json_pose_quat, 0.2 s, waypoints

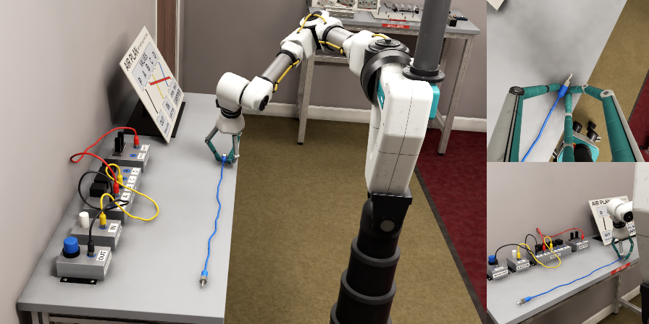R 423 -391 11, 3 -34 -94, -100 -4 -2, 16, tips 0 -26 199, 9 5 199, -5 4 198. Base. Camera 284 1252 894, 5 -88 -47, -99 -9 7
{"arm": {"position": [0.423, -0.391, 0.011], "rotation": [0.113, 0.709, -0.683, 0.133], "gripper": 0.016, "thumb": [0.000, -0.026, 0.199], "index": [0.009, 0.005, 0.199], "middle": [-0.005, 0.004, 0.198]}, "base": [0.000, 0.000, 0.000]}

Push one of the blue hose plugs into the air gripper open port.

{"arm": {"position": [0.422, -0.392, 0.006], "rotation": [0.114, 0.710, -0.682, 0.132], "gripper": 0.011, "thumb": [0.000, -0.014, 0.199], "middle": [-0.009, 0.005, 0.200]}}
